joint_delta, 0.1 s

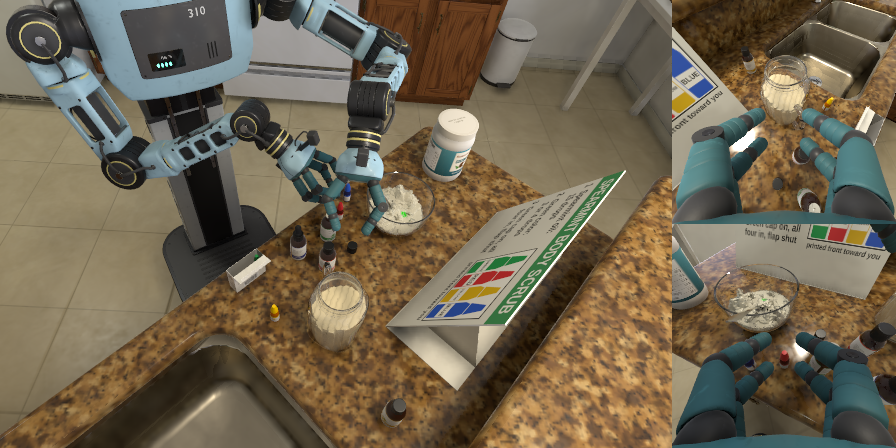R joints 20 -6 -55 106 -5 -69 110, 456 172 1003, 64 53 -56, 64 -77 0, 24, tips 19 -20 131, 19 20 131, -19 20 131, -19 -20 131. L joints 57 47 -51 105 62 -58 102, 603 119 1084, 61 -47 -64, -61 -79 0, 37, tips 19 26 131, 19 -27 131, -19 -27 131, -19 27 131. Torso joints 751. Base. Camera 954 -166 1681, -49 35 -80, 50 86 7

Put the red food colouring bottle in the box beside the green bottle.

R513497498473505516507501t500500500i500501500m500501500r500500500 Lt500500500i500500500m500501499r500500500 B500500500
